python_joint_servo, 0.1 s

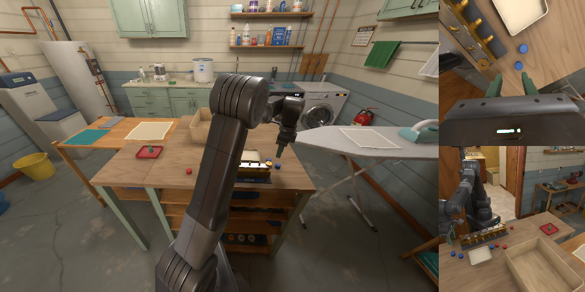R joints 55 37 63 0 81 87, 333 -499 977, 0 1 -100, 62 -79 -1, 42. Torso joints 357. Base. Camera -87 -33 1415, 76 -28 -58, -35 -94 0
arm.servo_j([0.955, 0.643, 1.096, 0.001, 1.408, 1.521])
arm.gripper.move(0.042)
torso.move(0.357)
base.move(0.000, 0.000, 0.000)

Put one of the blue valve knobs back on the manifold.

arm.servo_j([0.968, 0.711, 1.077, 0.005, 1.354, 1.258])
